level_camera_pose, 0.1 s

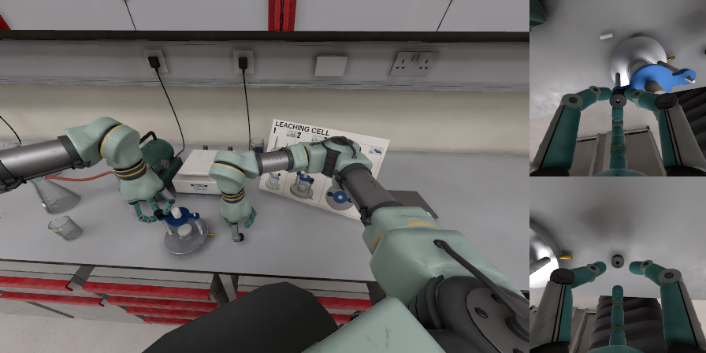R -81 487 322, 0 100 0, 87 0 -49, 39, tips 0 -28 147, 24 14 147, -24 14 146. L -314 418 329, 0 100 0, 97 0 24, 22, tips 0 20 146, 17 -9 146, -16 -9 146. Base. Head -24 40. Camera 551, 0 65 76, 100 0 0
R480622330500600500587500451039t500500500i500500500m500500500 L421604332500600500597500524022t500500500i500500500m500500500 B500500500 E500500

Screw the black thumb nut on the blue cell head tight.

Rt500499500m501500500 L422605332500600500594500535006t500493496i490505495m509506495
